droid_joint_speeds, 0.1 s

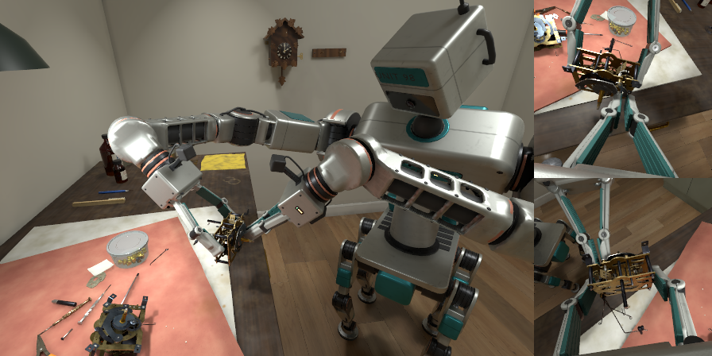R joints 145 31 -102 41 -81 130 -140, 763 -254 129, -25 64 -72, 93 37 1, 87. L joints 130 0 -72 76 103 -72 -151, 714 -222 117, 24 -69 -69, -93 -37 5, 6. Torso joints 60. Camera 1085 111 468, -72 -56 -41, -61 79 -2

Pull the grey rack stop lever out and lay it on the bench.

[0.00, 0.00, 0.00, 0.00, 0.00, 0.00, 0.00, 0.46, 0.00, 0.00, 0.00, 0.00, 0.00, 0.00, 0.00, 1.00, 0.000]
